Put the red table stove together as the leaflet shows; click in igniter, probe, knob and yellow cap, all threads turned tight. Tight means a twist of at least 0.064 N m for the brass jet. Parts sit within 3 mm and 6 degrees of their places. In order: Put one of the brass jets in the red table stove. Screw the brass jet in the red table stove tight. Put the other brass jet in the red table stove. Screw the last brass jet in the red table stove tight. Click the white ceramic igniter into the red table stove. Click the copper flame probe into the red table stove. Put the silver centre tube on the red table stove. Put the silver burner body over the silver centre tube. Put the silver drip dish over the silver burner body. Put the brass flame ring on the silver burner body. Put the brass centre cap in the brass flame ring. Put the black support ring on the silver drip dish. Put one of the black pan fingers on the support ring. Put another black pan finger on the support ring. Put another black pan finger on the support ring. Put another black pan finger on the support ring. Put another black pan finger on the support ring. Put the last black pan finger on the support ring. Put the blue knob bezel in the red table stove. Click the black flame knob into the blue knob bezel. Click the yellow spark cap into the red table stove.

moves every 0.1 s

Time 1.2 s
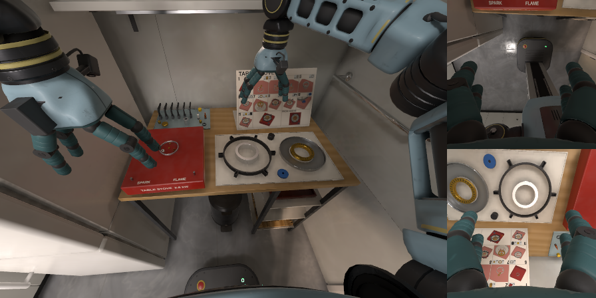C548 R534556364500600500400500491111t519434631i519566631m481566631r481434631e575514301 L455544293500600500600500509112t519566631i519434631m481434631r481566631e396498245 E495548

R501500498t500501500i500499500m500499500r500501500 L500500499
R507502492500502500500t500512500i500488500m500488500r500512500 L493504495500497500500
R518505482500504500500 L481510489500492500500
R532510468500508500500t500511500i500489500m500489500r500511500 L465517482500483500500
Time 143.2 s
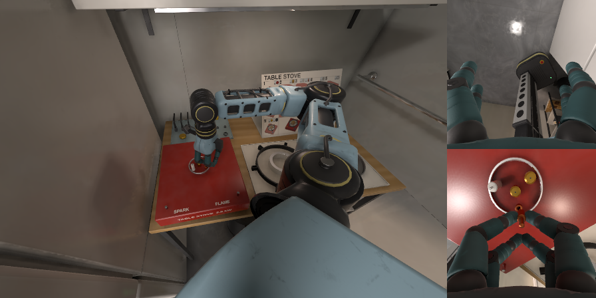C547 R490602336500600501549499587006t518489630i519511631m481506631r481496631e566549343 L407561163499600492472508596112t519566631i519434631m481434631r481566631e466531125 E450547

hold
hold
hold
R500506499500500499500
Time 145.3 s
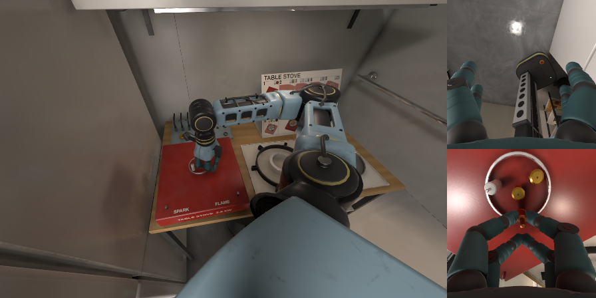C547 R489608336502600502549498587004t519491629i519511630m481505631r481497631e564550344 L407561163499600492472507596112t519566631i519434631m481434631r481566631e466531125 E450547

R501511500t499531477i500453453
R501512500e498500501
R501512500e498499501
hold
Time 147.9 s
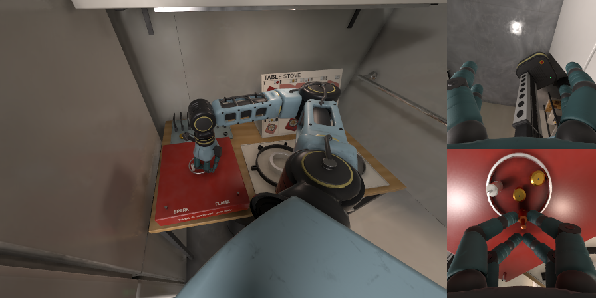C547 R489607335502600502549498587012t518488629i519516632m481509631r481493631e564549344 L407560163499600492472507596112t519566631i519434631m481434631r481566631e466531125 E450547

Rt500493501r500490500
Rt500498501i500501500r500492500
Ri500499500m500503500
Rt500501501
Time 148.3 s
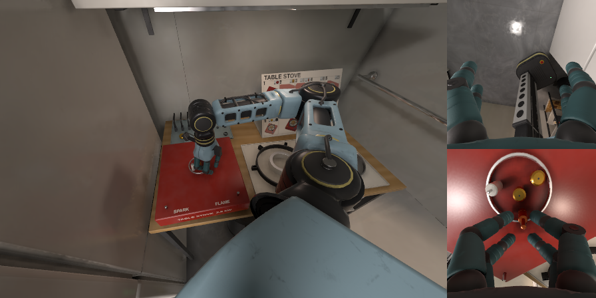C547 R489608335502600502549498587019t518483631i519518631m481517631r481483631e564549344 L407560163499600492472507596112t519566631i519434631m481434631r481566631e466531125 E450547

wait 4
R501500500
hold
hold
R501485500
R500471503
R499462516500501499500
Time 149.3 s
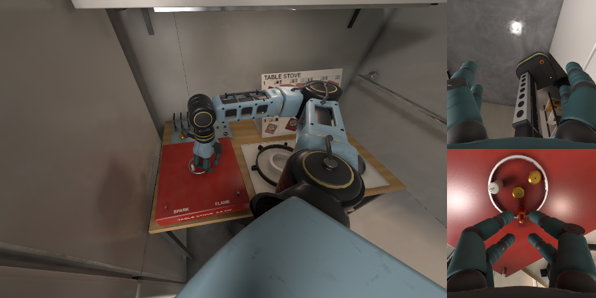C547 R489603336502600502549498587019t518482631i519518631m481517631r481483631e564549344 L407560163499600492472508596112t519566631i519434631m481434631r481566631e466531125 E450547

R498465533499502498500t500494500i500505500m500506500r500494500
R496482553498504497500t500490500i500509500m500510500r500490500
R494500568497505497500i500509500r500491500
R494515578497506496500
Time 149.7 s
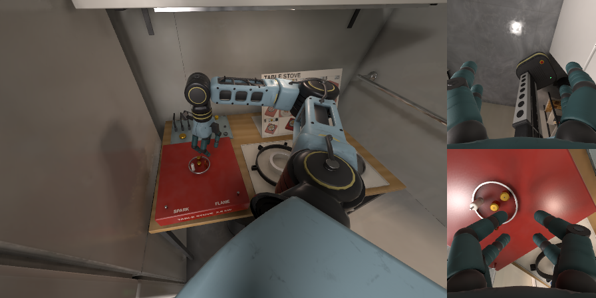C547 R488597352504600499553499585035t518474631i519525631m481525632r481474631e562547345 L407560163499600492472507596112t519566631i519434631m481434631r481566631e466531125 E450547

R494522582497507496500
R495525583497507495500
R495526583497507496500e457503511
R495526581498506496500e450504509
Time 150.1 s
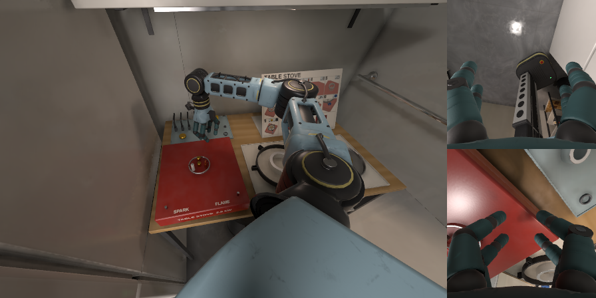C547 R486605377509599492559501581038t518473631i519527631m481527631r481473631e552549348 L407560163499600492472507596112t519566631i519434631m481434631r481566631e466531125 E450547

R495524577499506497500
R496520565500505498500
R497516552500503498500
R499510533
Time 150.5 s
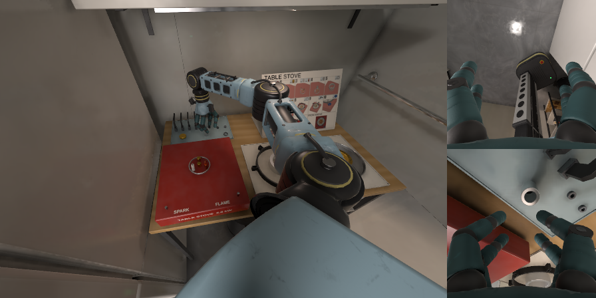C547 R485611395511599490563501578038t518473631i519527631m481527631r481473631e535551349 L407561163499600492472508596112t519566631i519434631m481434631r481566631e466531125 E450547

hold
R501503507
hold
hold
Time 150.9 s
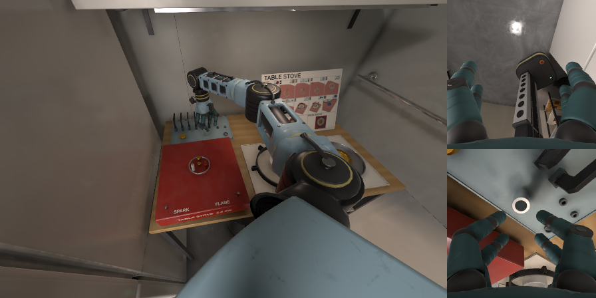C547 R484612400512599490563500578038t518473631i519527631m481527631r481473631e530552349 L407561163499600492472507596112t519566631i519434631m481434631r481566631e466531125 E450547

hold
R500509500
R500517499
R500522500
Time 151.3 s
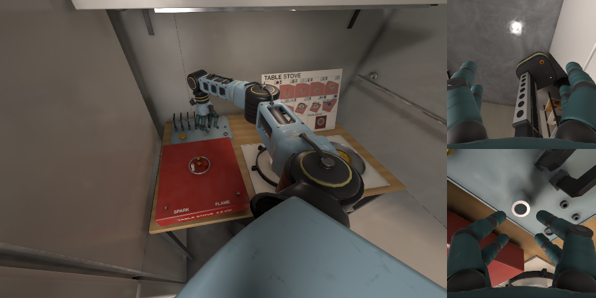C547 R484615400512599490563500578038t518473631i519527631m481527631r481473631e529553349 L407561163499600492472508596112t519566631i519434631m481434631r481566631e466531125 E450547

R500521500
R500515500
hold
R500503499
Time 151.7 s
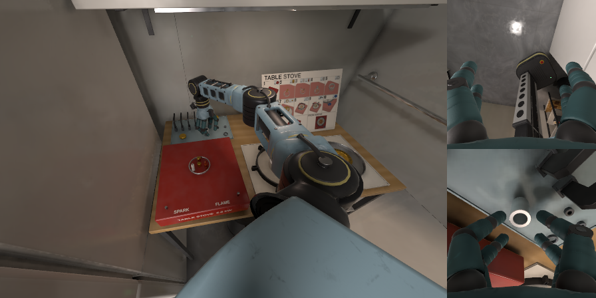C547 R484620400512599490563500578038t518473631i519527631m481527631r481473631e528555349 L407561163499600492472508596112t519566631i519434631m481434631r481566631e466531125 E450547

Rt500505500i500495500m500494500r500505500
hold
Rt500505500i500495500m500494500r500505500
Rt500506500i500495500m500494500r500505500
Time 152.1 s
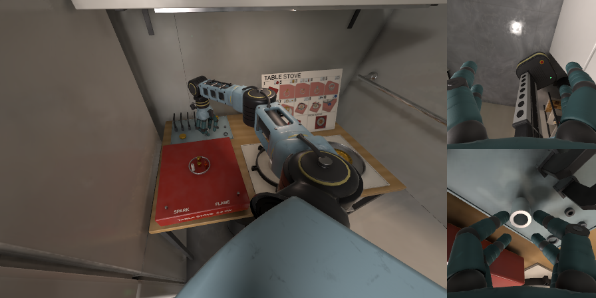C547 R484620400512599491563500578029t518478631i519523631m481522631r481478631e528555349 L407561163499600492472508596112t519566631i519434631m481434631r481566631e466531125 E450547

Rt500505500i500495500r500505500
Rt500503499i500497499m500496499r500503499
Rt500505498i500491497m500491497r500508497
Rt500509496i500485494m500486494r500513495
